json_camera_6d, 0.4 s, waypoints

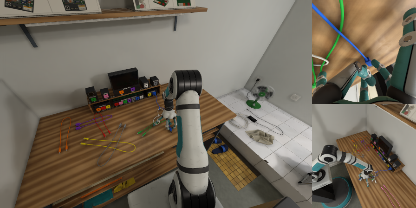R 104 171 940, 8 90 43, 24 40 -89, 41, tips 0 28 100, 112 -36 130, 17 23 147, -17 23 147, -112 -36 129. Base. Camera 783, 0 -73 -68
{"arm": {"position": [0.104, 0.171, 0.940], "rotation": [0.968, -0.171, 0.181, 0.236, 0.400, -0.886], "gripper": 0.041, "thumb": [0.000, 0.028, 0.100], "index": [0.112, -0.036, 0.130], "middle": [0.017, 0.023, 0.147], "ring": [-0.017, 0.023, 0.147], "little": [-0.112, -0.036, 0.129]}, "base": [0.000, 0.000, 0.000]}

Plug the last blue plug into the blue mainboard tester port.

{"arm": {"position": [0.104, 0.161, 0.932], "rotation": [0.969, -0.171, 0.181, 0.236, 0.400, -0.886], "gripper": 0.041, "thumb": [0.000, 0.028, 0.100], "index": [0.112, -0.036, 0.129], "middle": [0.017, 0.024, 0.147], "ring": [-0.016, 0.023, 0.147], "little": [-0.112, -0.037, 0.130]}, "base": [0.000, 0.000, 0.000]}
